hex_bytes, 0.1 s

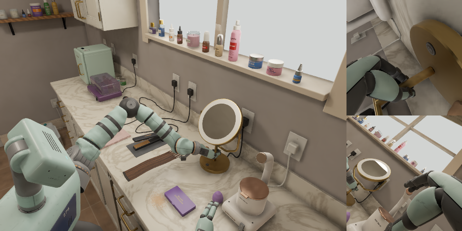R 94 582 387, 34 64 69, 28 -77 58, 81, tips 13 -10 103, 18 89 104, 3 90 105. L 207 740 869, 64 37 68, -73 0 69, 0, tips 13 -34 105, 18 -46 106, 4 -42 105. Camera 809, 0 52 85, 100 1 0

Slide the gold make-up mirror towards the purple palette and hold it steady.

8008007FF8008008000008008008008008008008008008008007FF800800800800FFF82676074D7F588078280D8477CC
